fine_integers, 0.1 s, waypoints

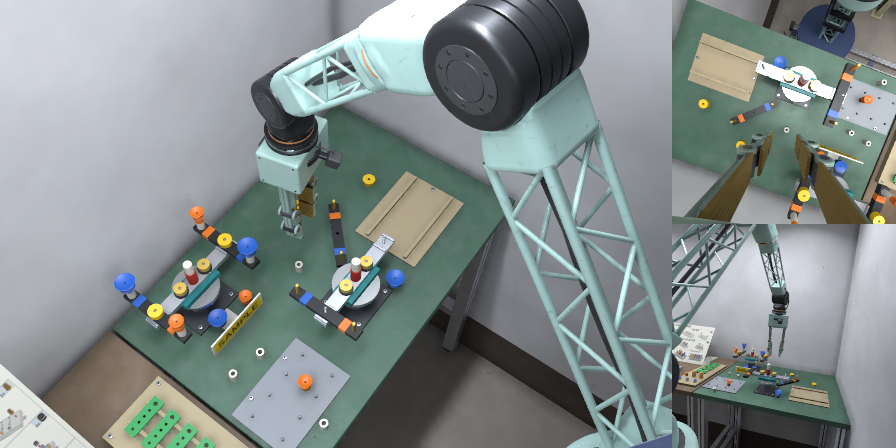R 761 -116 192, -1 1 -100, -22 98 2, 44. Base. Camera 240 432 1312, 34 -43 -84, -80 -60 -1
76084,-11569,19246,3416,-31094,-215,4427,0,0,0

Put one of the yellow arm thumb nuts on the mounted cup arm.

82454,-17401,18248,5945,-30850,35,4427,2,32,10
